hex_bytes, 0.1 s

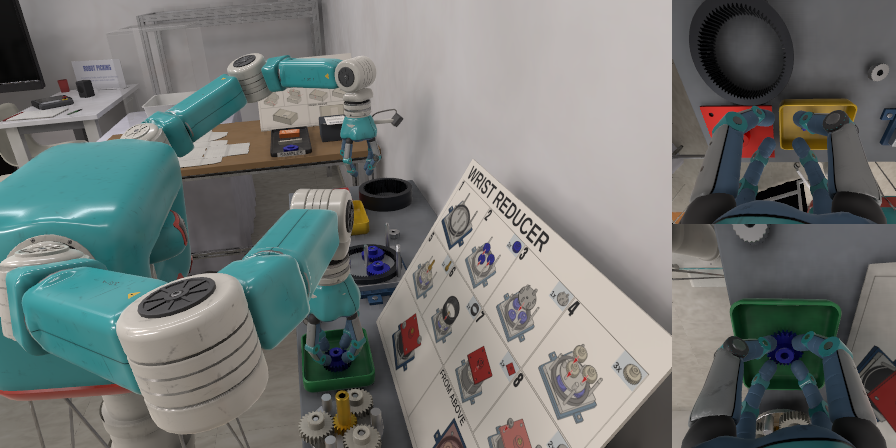R -38 481 586, 0 100 1, 78 1 -63, 27, tips 0 -20 124, 20 0 123, 0 20 123, -20 0 123. L 27 400 1117, 0 100 0, 77 0 -63, 31, tips 0 22 123, 22 0 123, 0 -22 123, -22 0 123. Base. Camera 510, -3 43 90, 100 8 0

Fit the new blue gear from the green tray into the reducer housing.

800800800800800800DE080081A8017E48008018007DF802815800801800800800800800800C17800800800800800800800800800800800800800800800
